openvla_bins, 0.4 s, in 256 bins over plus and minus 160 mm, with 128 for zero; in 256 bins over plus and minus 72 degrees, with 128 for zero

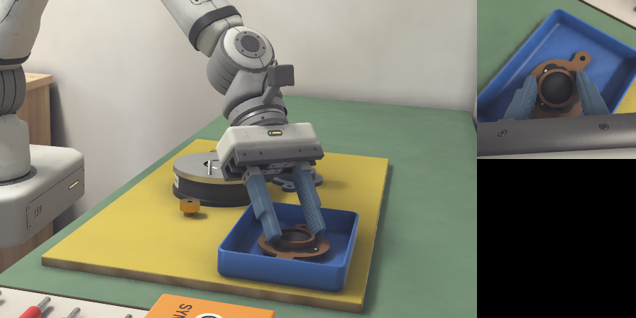R 62 75 796, 27 87 -42, -90 7 -43, 45. Camera 325, 4 -96 -27

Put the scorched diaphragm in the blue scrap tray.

128 128 128 128 128 129 130
